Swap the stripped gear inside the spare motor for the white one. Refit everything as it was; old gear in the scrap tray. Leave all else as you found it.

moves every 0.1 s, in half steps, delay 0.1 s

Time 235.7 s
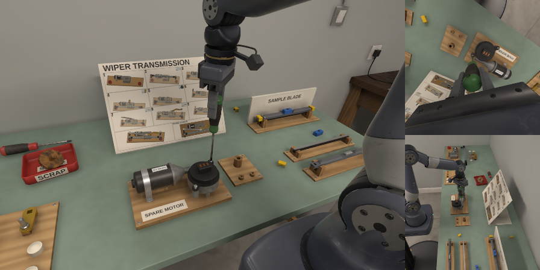C534 R510570373499600500461500408033e561476314

hold
R503504500500548500500
R503504500500598500500
R501504499500614500500
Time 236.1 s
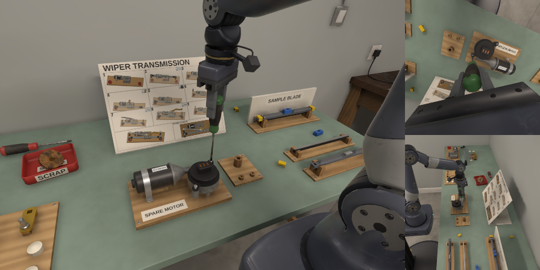C534 R510570373499600501438500421033e561476314

R501504499500606500500
R501504499500568500500
R503504500500526500500
hold
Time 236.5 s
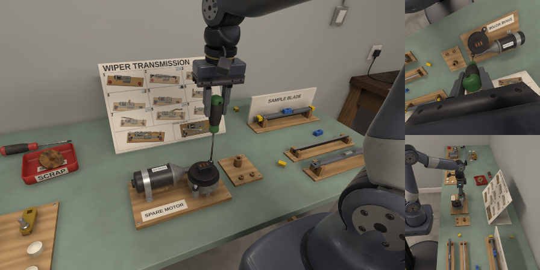C534 R510570373500600501404500470033e561476314

hold
R501504499500528500500
R501504499500550500500
R501504499500538500500
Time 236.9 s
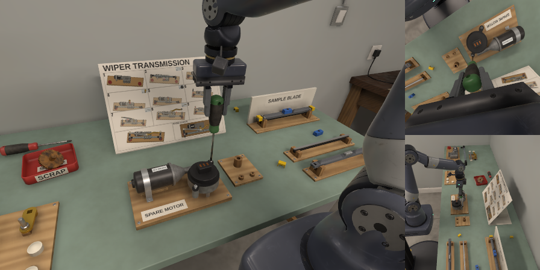C534 R510570373500600501401500484033e561476314

hold
hold
R503492500
R501478499500500500500
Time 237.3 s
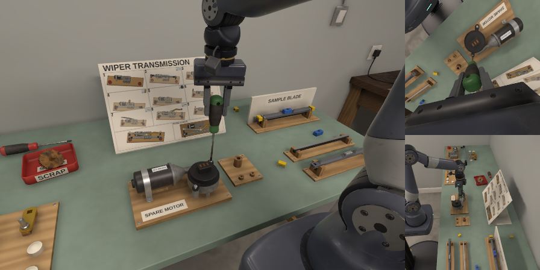C534 R510570373500600501400500494033e561476314

R500452497500488500500
R499430493500470500500
R496436487500438500500
R493446481500412500500
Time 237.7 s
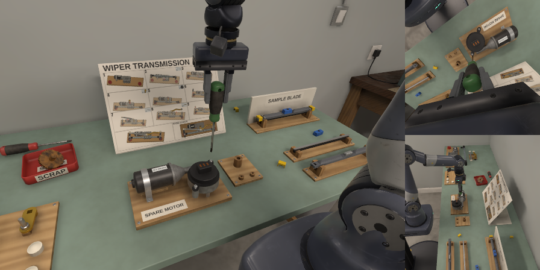C534 R510560372500600502403500477033e563475311

R493452479500402500500
R493456479500400500500
R492464477500400500500
R491472476500396500500
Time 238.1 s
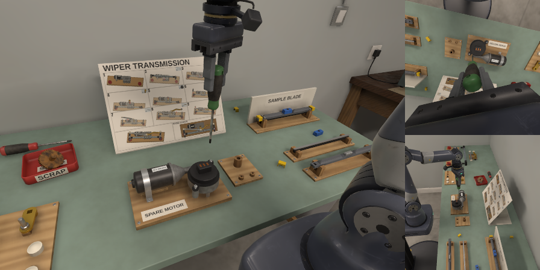C534 R508550367499600501444500417033e566475307

R491482476500400500500
R491488473500398500500
R491494473500398500500
R491498473500400500500
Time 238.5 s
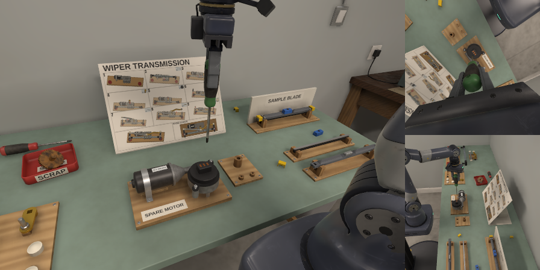C534 R505546361499600500517500402033e568475305

R489504471500398500500
R489514469500400500500
R488528464500400500500
R487542463500400500500
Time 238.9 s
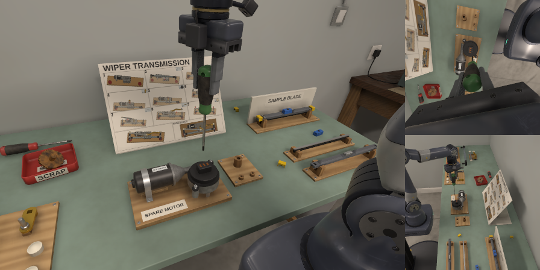C534 R502548355499600499581500441033e569475304

R488550464500412500500
R491552470499430501500
R496546484499460501500
R500538494500484500500
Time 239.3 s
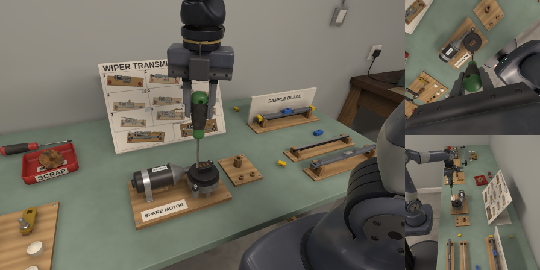C534 R500559348500600499600500497033e568475304

R501522499
R503506500
hold
hold
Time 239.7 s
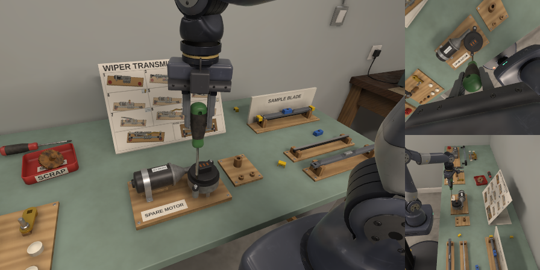C534 R500563347500600499600500501033e566475305

R499518499
R497536497
R499534499
R500520500500508500500
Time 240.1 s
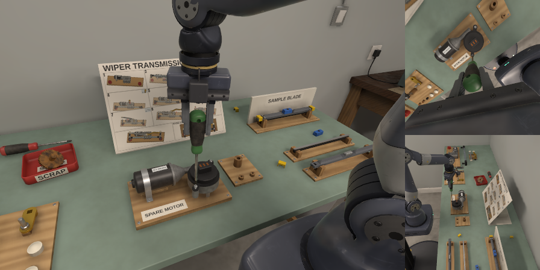C534 R499569347500600499600500500033e565475306

R503510500500550500500
R501508501500594500500
R501508501500616500500
R501508501500620500500
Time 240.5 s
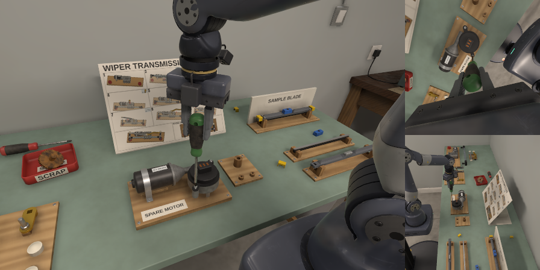C534 R499570347500600499589500455033e564475306

R503508500500620500500
R503508500500620500500
R503508500500622500500
R504508502499618501500
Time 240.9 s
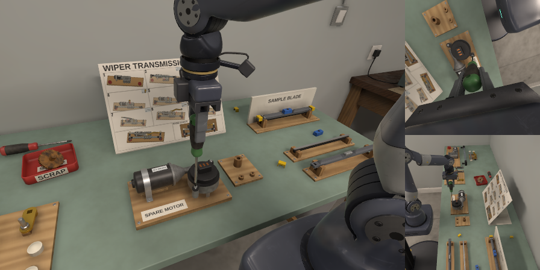C534 R499570347499600500520500402033e565475306

R503508500499618501500
R503508500500620500500
R501508499500620500500
R503508500500618500500
